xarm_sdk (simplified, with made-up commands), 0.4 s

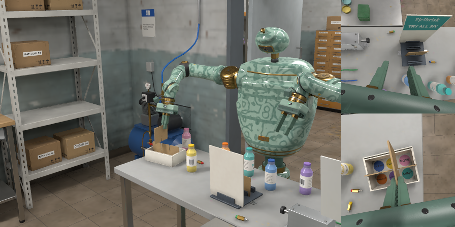R 376 -459 172, 33 0 -95, 2 -100 1, 2. L 475 215 295, 49 -22 -84, -43 -90 -1, 40. Base. Camera 1864 740 765, -76 -59 -26, -61 79 -3
right.set_servo_cartesian([376.0, -459.5, 171.5, 179.6, -19.0, 1.2])
right.set_gripper_position(16)
left.set_servo_cartesian([474.6, 214.8, 294.8, -179.4, -32.5, -25.5])
left.set_gripper_position(309)
base.move(0.0, 0.0, 0.0)

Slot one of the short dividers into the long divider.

right.set_servo_cartesian([377.7, -459.6, 162.1, 179.9, -19.6, 0.7])
right.set_gripper_position(1)
left.set_servo_cartesian([474.9, 214.9, 294.6, -179.4, -32.5, -25.5])
base.move(0.3, 0.2, 0.0)
